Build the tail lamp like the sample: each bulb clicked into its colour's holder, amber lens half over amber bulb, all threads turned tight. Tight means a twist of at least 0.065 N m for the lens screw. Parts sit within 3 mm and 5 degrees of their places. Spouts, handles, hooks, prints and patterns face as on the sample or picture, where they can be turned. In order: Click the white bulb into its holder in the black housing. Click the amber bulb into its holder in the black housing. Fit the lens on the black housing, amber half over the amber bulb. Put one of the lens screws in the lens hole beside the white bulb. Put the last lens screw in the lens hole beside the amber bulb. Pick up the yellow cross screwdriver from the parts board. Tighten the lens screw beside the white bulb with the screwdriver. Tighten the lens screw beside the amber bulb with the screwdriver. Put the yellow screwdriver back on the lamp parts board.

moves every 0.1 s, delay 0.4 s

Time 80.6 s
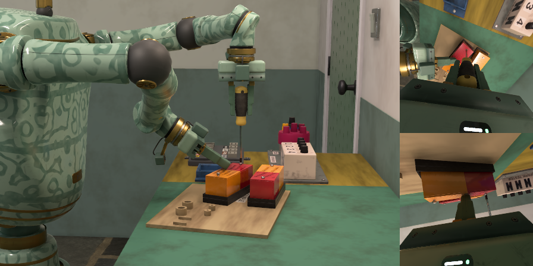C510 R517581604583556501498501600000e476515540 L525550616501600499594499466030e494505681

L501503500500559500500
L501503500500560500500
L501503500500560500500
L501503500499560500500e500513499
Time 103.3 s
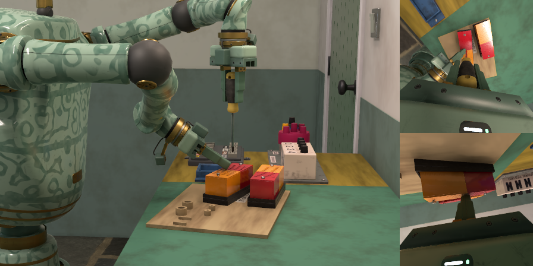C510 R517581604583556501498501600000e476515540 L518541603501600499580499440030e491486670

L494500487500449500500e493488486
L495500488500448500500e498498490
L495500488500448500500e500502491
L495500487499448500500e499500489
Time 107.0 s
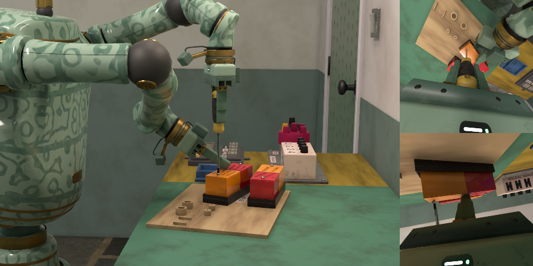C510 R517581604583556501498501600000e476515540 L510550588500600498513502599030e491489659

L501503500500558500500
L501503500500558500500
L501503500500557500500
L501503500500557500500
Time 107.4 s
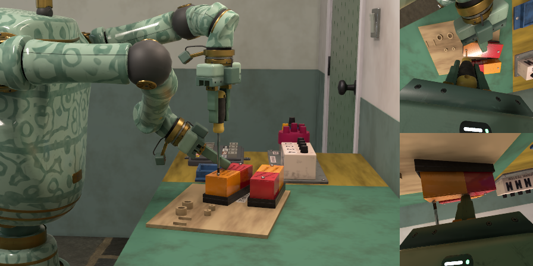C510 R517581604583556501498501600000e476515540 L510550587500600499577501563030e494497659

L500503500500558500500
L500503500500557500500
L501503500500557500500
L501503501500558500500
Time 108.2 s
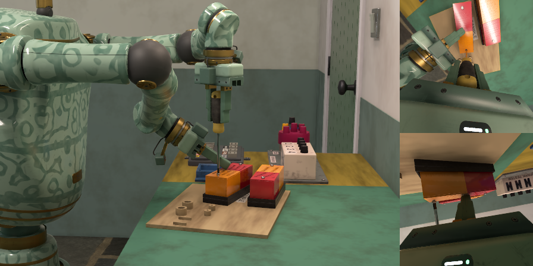C510 R517581604583556501498501600000e476515540 L510550588499600499551499414030e496514658

L501503501500558500500e500503501
L501503501501557500500e500501501
L501503501501557500500e500501501
L502503501501553500500e500502500
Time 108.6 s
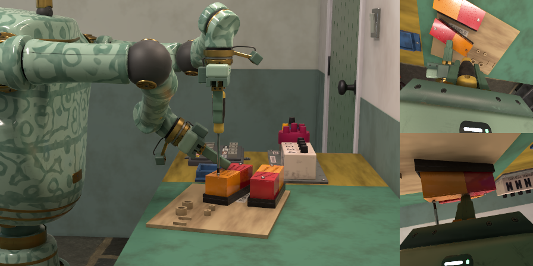C510 R517581604583556501498501600000e476515540 L510550588499600498458498409030e495518656

L502503501501533500500
L501503501501512500500
hold
hold
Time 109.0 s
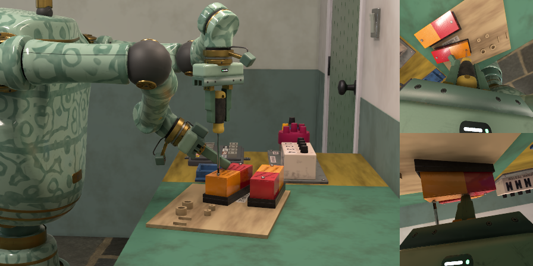C510 R517581604583556501498501600000e476515540 L510550588500600498408499462030e495518657

L501499501
L501496500501496500500
L501496500500476500500
L500498500500453500500
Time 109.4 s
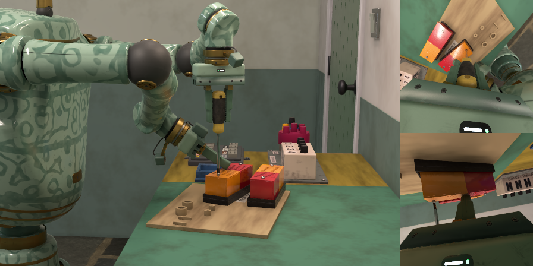C510 R517581604583556501498501600000e476515540 L510550588500600498402499480030e495519656

L500499501500443500500
L501500500500442500500
L501500499499441500500
L500500500499442500500
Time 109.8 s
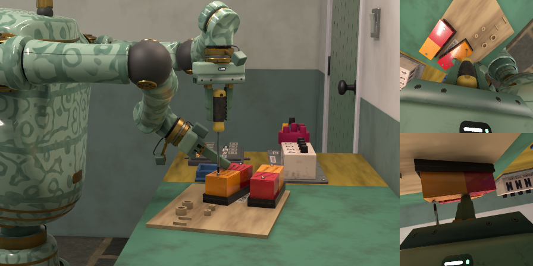C510 R517581604583556501498501600000e476515540 L510549588500600499410499456030e496514658

L500499500500441500500
L501499500500442501500
L501500499500442501500
L501500500500441500500
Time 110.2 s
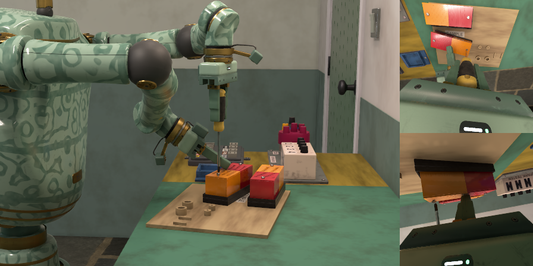C510 R517581604583556501498501600000e476515540 L510549588500600499478499402030e495504660

L501500500500442500500
L501499500500442500500
L501499500500442500500
L501500500500442500500
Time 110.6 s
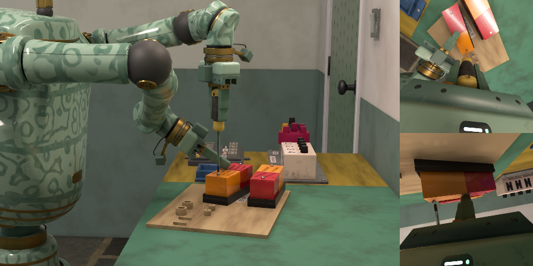C510 R517581604583556501498501600000e476515540 L510549588500600499571499429030e493494659

L501500500500441501500
L501499500500442501500
L501499500500442500500e495490496
L501500500500442500500e499498500
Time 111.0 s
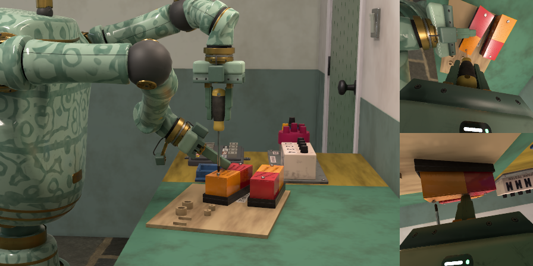C510 R517581604583556501498501600000e476515540 L510549588500600499600500500030e490485658

L501501500500441500500e501502501
L501500500500442500500e500500501
L501500500500442500500e499498499
L501500500500446501500e499498498
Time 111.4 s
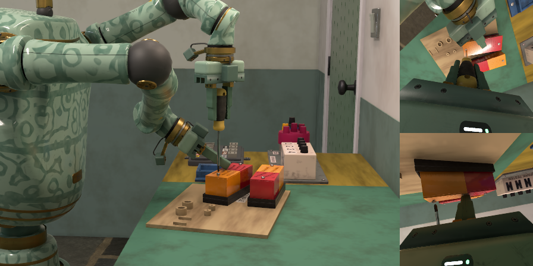C510 R517581604583556501498501600000e476515540 L510549588500600499563501578030e487481656

L501500500500466501500
L501500500500488500500e500500501
hold
hold
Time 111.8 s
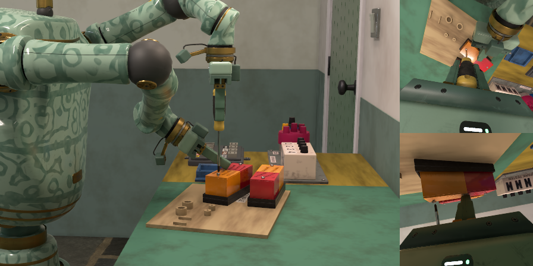C510 R517581604583556501498501600000e476515540 L511549588499600498471501596030e487480656

L500500500
hold
hold
L500500499
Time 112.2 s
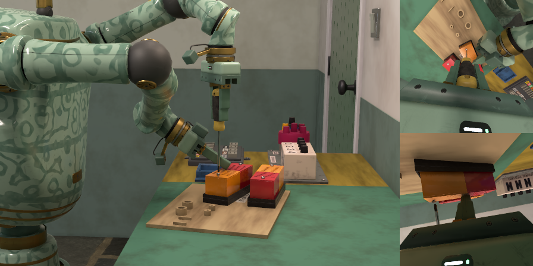C510 R517581604583556501498501600000e476515540 L511549588500600498461501592030e487480656

L500501499
L500504499
L500507499500504500500
L501506500500524500500
L500504500500547500500
L501504500500558501500
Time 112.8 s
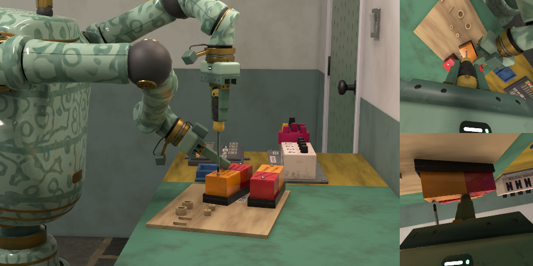C510 R517581604583556501498501600000e476515540 L510550587500600499461501592030e487481656

L501504500500559501500
L501504500500559501500
L500504500500559501500
L500504500500560500500
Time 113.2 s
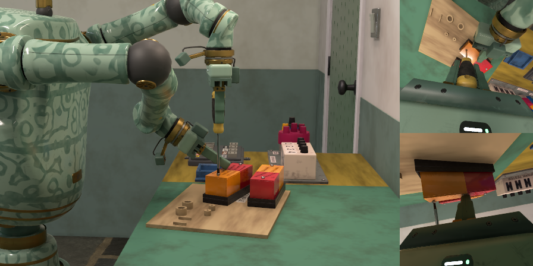C510 R517581604583556501498501600000e476515540 L510550587500600499529501596030e490487658

L500504500500560501500
L500504500500559501500
L500504500500560501500
L500504500500560501500
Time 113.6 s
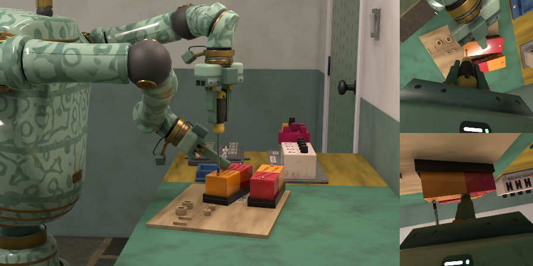C510 R517581604583556501498501600000e476515540 L510550587500600499593500537030e493496659

L500504500500559500500
L500504501500560500500
L501504501500559501500
L501504501500559501500e500526496
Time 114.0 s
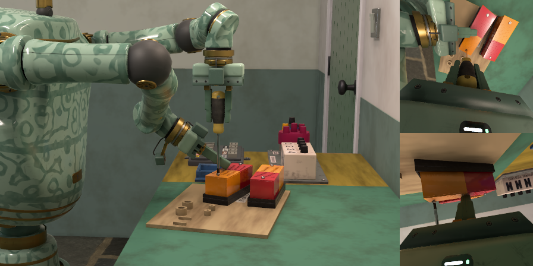C510 R517581604583556501498501600000e476515540 L510550587500600499592500461030e495505659

L501504500500560500500e499527494
L501504500500560500500e499518497
L501504501500559500500e500508500
L502504501500559500500e500505502
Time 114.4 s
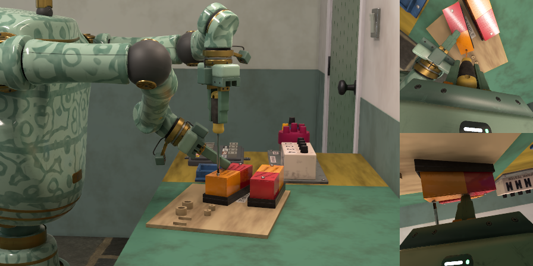C510 R517581604583556501498501600000e476515540 L510550588500600499516499401030e495514657

L502504501501559500500e500503500
L502504501501559500500e500503500
L502504501501555500500e500502501
L502503501500535500500e500502502
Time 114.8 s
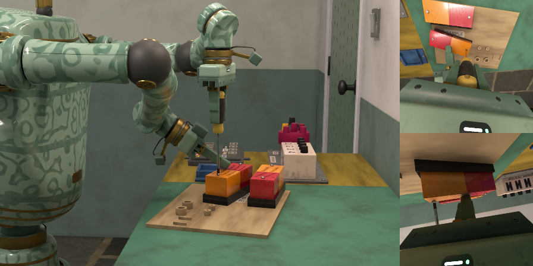C510 R517581604583556501498501600000e476515540 L510550588500600498433499426030e495518656

hold
L501503500501502500500
hold
hold
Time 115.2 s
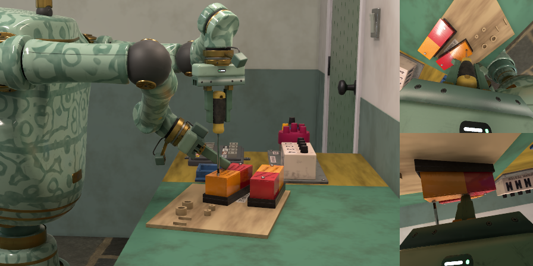C510 R517581604583556501498501600000e476515540 L510550588500600498402499480030e495519657

L501500501
L501497501500496500500
L501496501500475500500
L501498500500453500500
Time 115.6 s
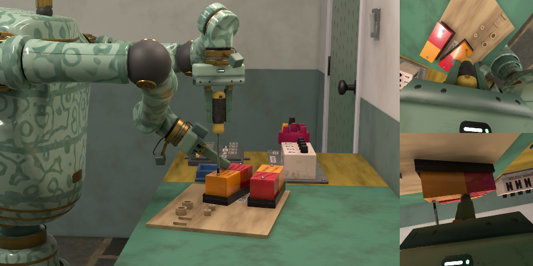C510 R517581604583556501498501600000e476515540 L510550588500600498402499480030e495518656

L501499500500444501500
L500500500500442501500
L500500499500441500500
L500500499500442500500
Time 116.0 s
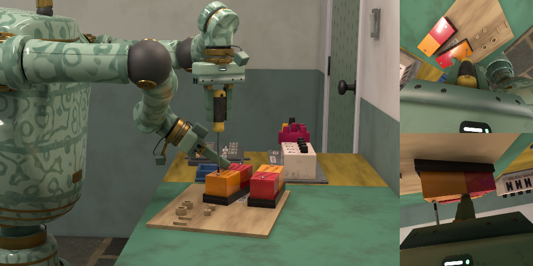C510 R517581604583556501498501600000e476515540 L510549588500600499422499437030e496513658

L501499500500441500500
L501499500500441500500
L501500500500441500500
L500500499500442500500
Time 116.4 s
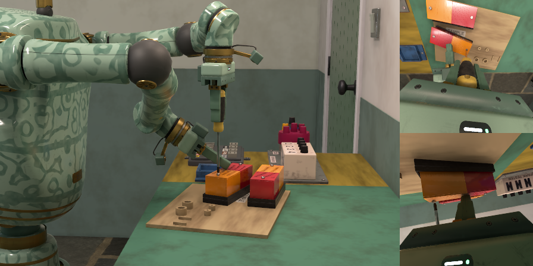C510 R517581604583556501498501600000e476515540 L510549588499600499489499401030e495503659

L501500499500442500500
L501500500500442500500
L501499500500441500500
L501499500500442501500
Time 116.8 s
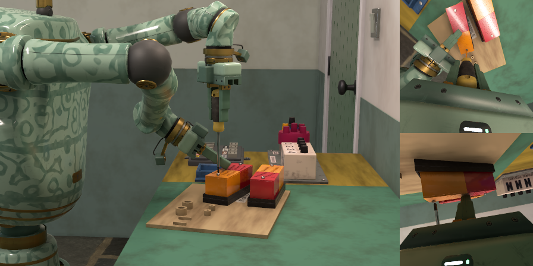C510 R517581604583556501498501600000e476515540 L510549587500600499578499438030e493494659

L501500500500442501500
L501500500500442500500
L501499500500441500500e495490496
L501499500500442500500e500500500
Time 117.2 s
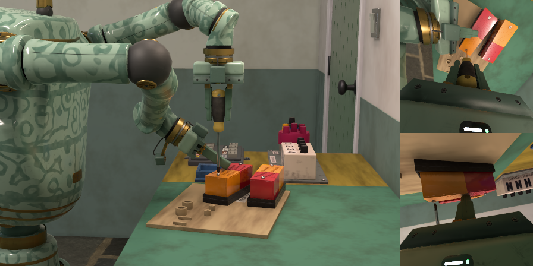C510 R517581604583556501498501600000e476515540 L510549587500600499599501511030e489485657

L501500500500442500500e501502500
L501501500500442500500e500500500
L501500500500442500500e500500501
L500501500500446501500e500500500
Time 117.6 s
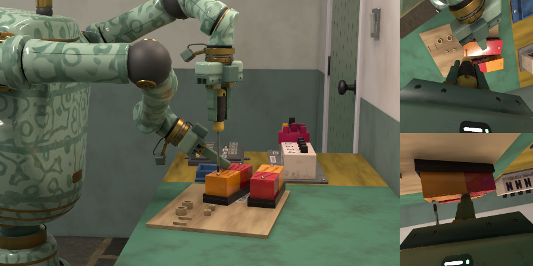C510 R517581604583556501498501600000e476515540 L510549587500600499544501590030e487481656

L500504500500466501500
L501507500500492500500
L501506500500523500500
L500504500500548500500
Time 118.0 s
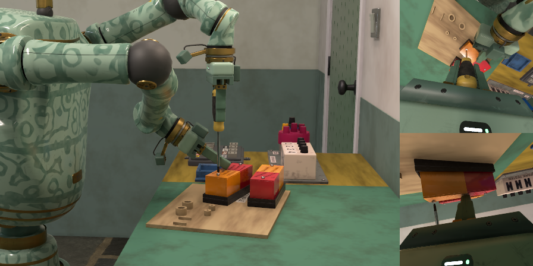C510 R517581604583556501498501600000e476515540 L510549587499600499471501596030e487481656

L501504500500558501500
L501504500500559501500
L500504500500559501500
L500504500500561500500
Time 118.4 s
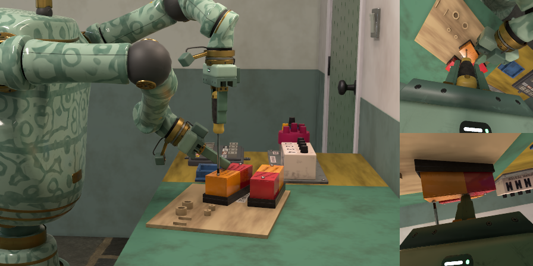C510 R517581604583556501498501600000e476515540 L510550587500600499496501600030e489485657

L500504500500560501500
L500504500500560501500
L500504500500560501500
L500504500500560501500
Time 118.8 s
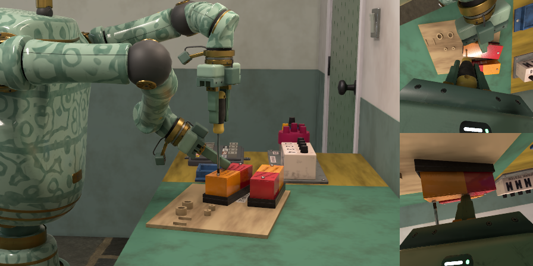C510 R517581604583556501498501600000e476515540 L510550587500600499575501566030e493494659

L500504500500560501500
L500504500500560500500
L500504501500560500500
L501504501500560501500
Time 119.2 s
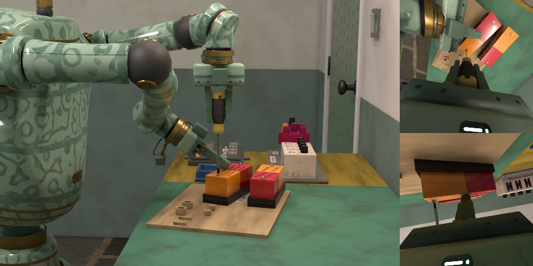C510 R517581604583556501498501600000e476515540 L510550587500600499598500483030e495503659

L501504501500560501500
L501504500500559500500
L501504500500560500500
L501504501500560500500e500512498
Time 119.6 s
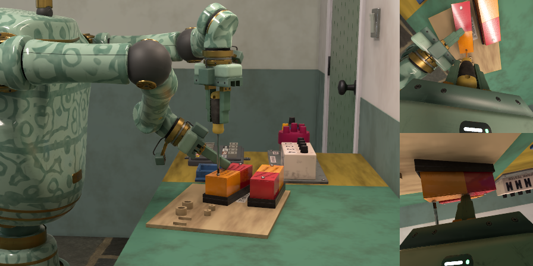C510 R517581604583556501498501600000e476515540 L510550588500600499548499412030e496512658

L502504501500560500500e500506501
L502504501500559500500e500504501
L502504501501559500500e500504500
L502504501501556500500e500504500
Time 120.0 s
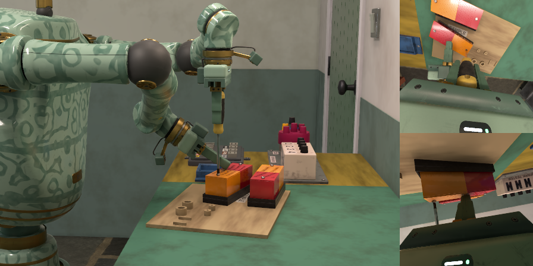C510 R517581604583556501498501600000e476515540 L510550588500600499461499408030e495518656

L502504501501535500500e500502499
hold
L501504501500503500500
hold
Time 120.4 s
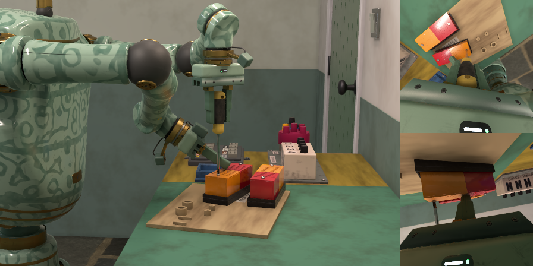C510 R517581604583556501498501600000e476515540 L510550588500600498405499470030e495519656

hold
L502500500
L502496500501496500500
L501496500501475500500
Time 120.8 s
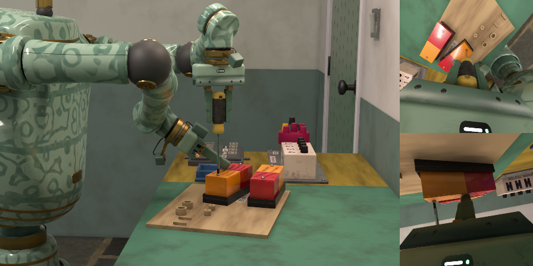C510 R517581604583556501498501600000e476515540 L510550588500600498402499481030e495519657

L500498500500453500500
L500499500499444500500
L500499500500442500500
L500500500500441500500
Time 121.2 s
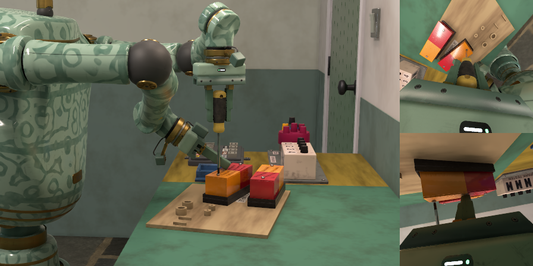C510 R517581604583556501498501600000e476515540 L510549588500600499410499456030e496516657

L501500500500441500500
L501500500500442500500
L501499499500442500500
L500499499499442500500
